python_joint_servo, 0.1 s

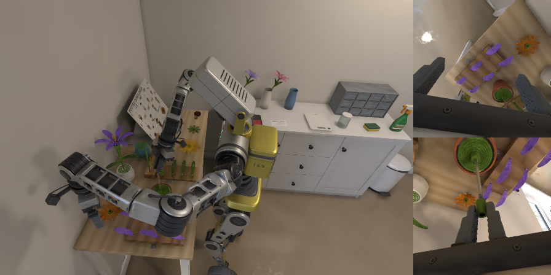R joints 117 -2 -101 100 -83 58 50, 359 156 260, 24 33 -91, -80 60 0, 15. L joints 142 61 -131 78 -69 100 -129, 440 440 350, 0 0 -100, 64 -76 0, 110. Torso joints 469. Base. Camera 25 753 1031, 15 -73 -66, -97 -23 4
right.servo_j([2.046, -0.028, -1.759, 1.739, -1.449, 1.015, 0.870])
right.gripper.move(0.015)
left.servo_j([2.472, 1.058, -2.288, 1.367, -1.203, 1.751, -2.252])
left.gripper.move(0.110)
torso.move(0.469)
base.move(0.000, 0.000, 0.000)

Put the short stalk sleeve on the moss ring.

right.servo_j([2.036, -0.032, -1.772, 1.744, -1.465, 1.002, 0.881])
right.gripper.move(0.013)
